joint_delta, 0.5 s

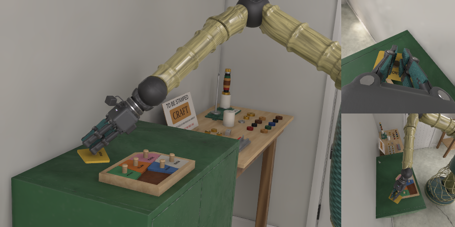R joints 117 20 52 102 56 28 74, 858 101 1009, 61 43 -67, 59 -80 2, 15. Torso joints 640. Base. Camera 163 1401 1512, 32 -91 -26, -94 -35 6

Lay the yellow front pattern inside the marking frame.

R493504557638405799758486 B500500500
